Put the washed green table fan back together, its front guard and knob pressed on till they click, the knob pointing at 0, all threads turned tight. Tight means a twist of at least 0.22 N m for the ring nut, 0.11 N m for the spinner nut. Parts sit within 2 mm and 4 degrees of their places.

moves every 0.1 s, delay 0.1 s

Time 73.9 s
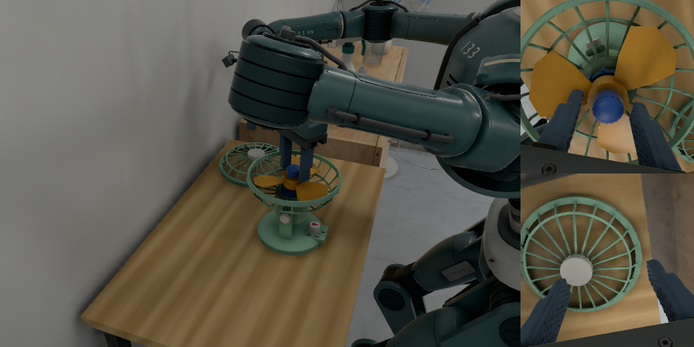C534 R500634505500600500533500595074e572575524 L518621429499600500434500575047e505546358

L500500500500439500500
L500500500500440500500e502492502
L500500500500440500500
L500499500500441500500
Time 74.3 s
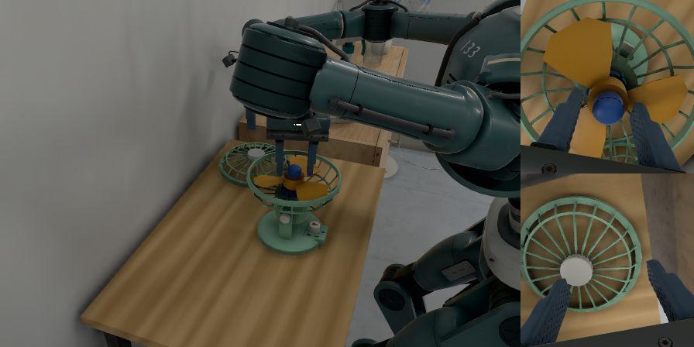C534 R500634505500600500533500595074e572575524 L518621429499600500400499506047e505544359

L500500500500440500500e503491503
L500500500500440500500
L500500500500440500500
L500500500500440500500
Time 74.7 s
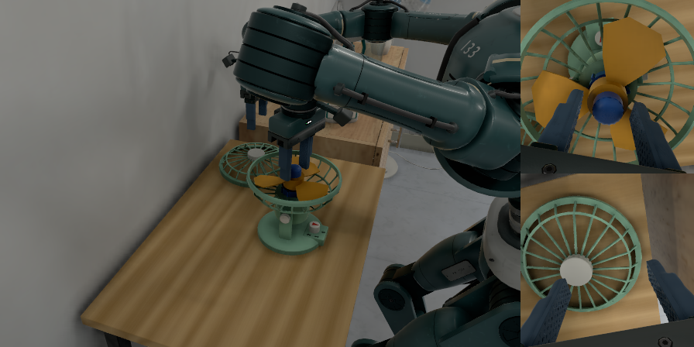C534 R500634505500600500533500595074e572575524 L518621429499600500441500419047e506540360

L500500500500440500500e503492503
L500500500500440500500
L500500500499440500500
L500500500500440500500e505488506
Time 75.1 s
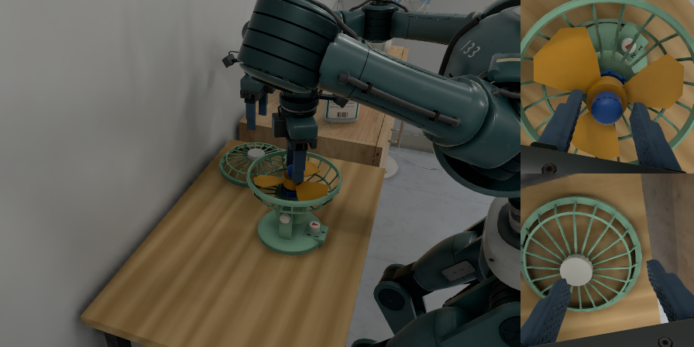C534 R500634505500600500533500595074e572575524 L518621429499600500524500403047e507537361

L499500500500439500500
L500500500500444500476
L500500500500465500500
L500500500500488500500
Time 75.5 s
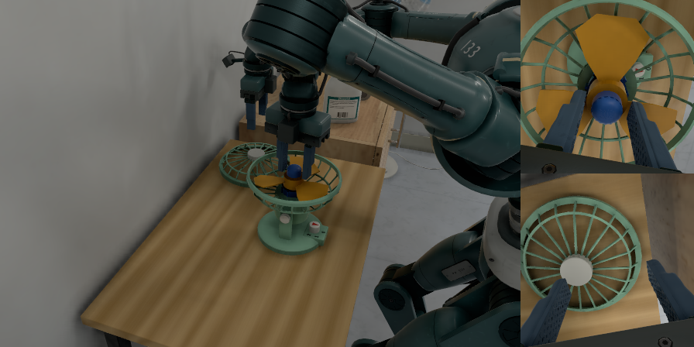C534 R500634505500600500533500595074e572575524 L518621429499600500585501447041e509533363

L500500500500498500500
hold
hold
L500500500500500500495
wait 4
L500500500500525500500
L500500500500550500500
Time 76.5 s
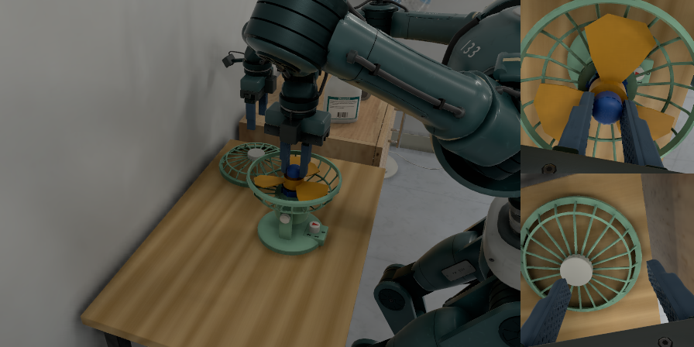C534 R500634505500600500533500595074e572575524 L518621429499600500590501457026e509532363

L500500500500560500500e496509497
L500500500500559500500
L500500500500560500500
L500500500500560500500
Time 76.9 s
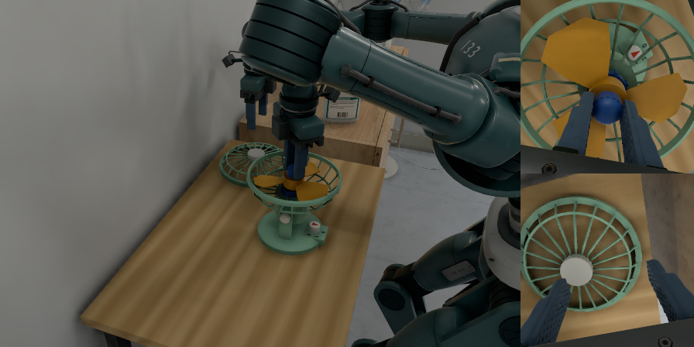C534 R500634505500600500533500595074e572575524 L518621429499600500542500409026e508536361

L500500500500560500500e498507498
L500500500500560500500
L500500500500560500500
L500500500500561500500e498505499
